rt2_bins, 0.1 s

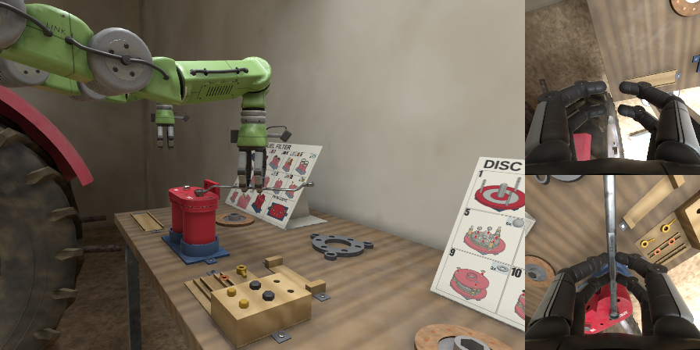R 579 -101 978, 0 -1 -100, -65 -76 0, 6, tips 18 -11 146, 18 11 146, -18 11 145, -18 -11 145. L 529 459 1032, 0 0 -100, -24 -97 1, 15, tips 19 15 131, 18 -16 131, -18 -15 131, -18 16 131. Base. Camera 195 -734 1109, 54 83 -14, 84 -54 2

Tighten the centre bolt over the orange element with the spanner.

0 123 123 128 128 128 113 255 128 128 128 128 128 128 128 128 128 128 128 128 128 128 128 128 128 128 224 128 128 128 128 128 128 128 128 128 128 128 128 128 128 128
